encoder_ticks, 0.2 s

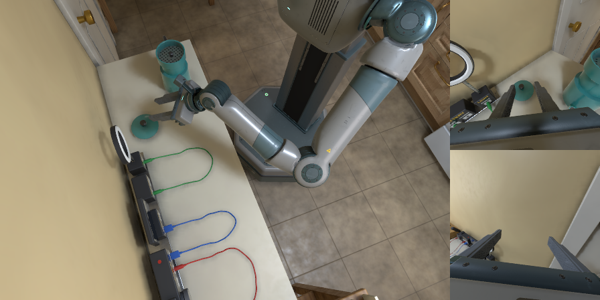R joints 55 76 5 141 -106 89 47, 492 -410 1433, 95 7 -29, 8 -100 -1, 128. L joints 51 12 -66 108 -146 65 25, 599 -184 989, 43 -65 -63, -83 -55 0, 53. Torso joints 787. Base. Camera 784 322 1917, -25 -25 -94, -72 70 1
2672,2916,2109,3653,845,3058,2581,128,2624,2180,1297,3275,389,2787,2331,53,787,0,0,2048

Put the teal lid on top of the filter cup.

2670,2916,2111,3652,845,3058,2581,128,2589,2155,1294,3216,318,2757,2351,53,787,0,0,2048
